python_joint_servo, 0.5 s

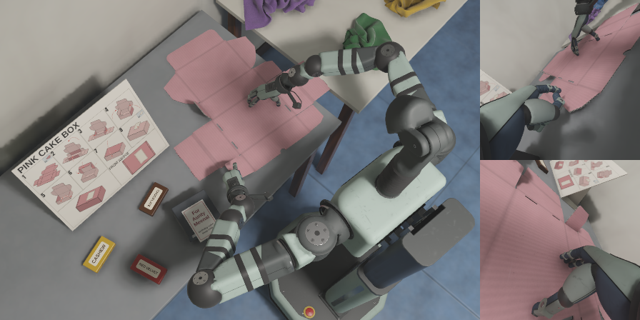R joints 88 28 67 82 28 0 -88, 567 -59 13, 2 2 -100, 61 79 3, 81, tips 13 -10 103, 18 89 104, 3 91 105, -11 90 102. L joints 89 81 57 139 12 37 -80, 387 206 49, 13 -19 -97, -95 26 -18, 0, tips 28 -65 79, 29 -95 101, 4 -34 54, -9 -31 49. Torso joints 695. Base. Camera -32 560 1585, 28 -25 -93, -62 -79 2
right.servo_j([1.542, 0.494, 1.175, 1.427, 0.491, -0.003, -1.528])
right.gripper.move(0.081)
right.move_thumb(0.013, -0.010, 0.103)
right.move_index(0.018, 0.089, 0.104)
right.move_middle(0.003, 0.091, 0.105)
right.move_ring(-0.011, 0.090, 0.102)
left.servo_j([1.561, 1.414, 1.000, 2.426, 0.217, 0.647, -1.391])
left.gripper.move(0.000)
left.move_thumb(0.028, -0.065, 0.079)
left.move_index(0.029, -0.095, 0.101)
left.move_middle(0.004, -0.034, 0.054)
left.move_ring(-0.009, -0.031, 0.049)
torso.move(0.695)
base.move(0.000, 0.000, 0.000)

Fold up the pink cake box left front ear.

right.servo_j([1.511, 0.490, 1.165, 1.410, 0.467, -0.003, -1.544])
right.move_thumb(0.015, -0.006, 0.104)
right.move_middle(0.003, 0.092, 0.106)
left.servo_j([1.462, 1.427, 0.912, 2.288, 0.003, 0.520, -1.582])
left.move_index(0.025, -0.092, 0.102)
left.move_ring(-0.008, -0.031, 0.049)
